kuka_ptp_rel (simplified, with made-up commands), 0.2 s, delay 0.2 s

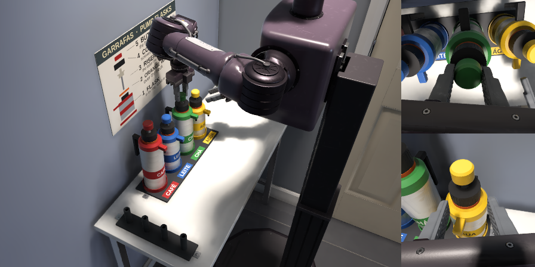R joints 2 71 -68 117 36 -19 50, 425 -233 223, 84 24 -49, 28 -96 0, 50. L joints 95 -11 -115 66 -68 15 158, 483 -97 291, 0 0 -100, -18 -98 0, 35. Torso joints 936. Base. Camera -117 863 1111, 35 -65 -67, -88 -47 0

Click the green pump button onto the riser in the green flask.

L: PTP_REL {A1 0.01, A2 0.08, A3 0.05, A4 0.19, A5 0.03, A6 -0.14, A7 0.10}
L: GRIP(49.8)
